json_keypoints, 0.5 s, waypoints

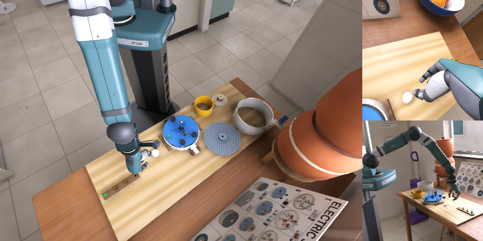R 548 253 92, -49 20 -85, 83 -19 -53, 12, tips 15 28 124, 15 66 126, 6 43 74. Base. Camera 732 419 748, -51 -10 -86, -23 97 2
{"arm": {"points": [607.5, 229.0, 193.5, 535.3, 256.1, 100.2, 561.6, 250.1, 83.5], "thumb": [15.1, 28.1, 123.9], "index": [15.4, 66.3, 125.6], "middle": [6.5, 43.5, 74.1]}, "base": [0.0, 0.0, 0.000]}

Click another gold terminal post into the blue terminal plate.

{"arm": {"points": [625.6, 215.5, 204.3, 584.2, 210.0, 90.6, 615.1, 218.0, 83.7], "thumb": [15.0, 27.6, 123.9], "index": [15.8, 66.1, 126.3], "middle": [6.2, 43.5, 73.7]}}
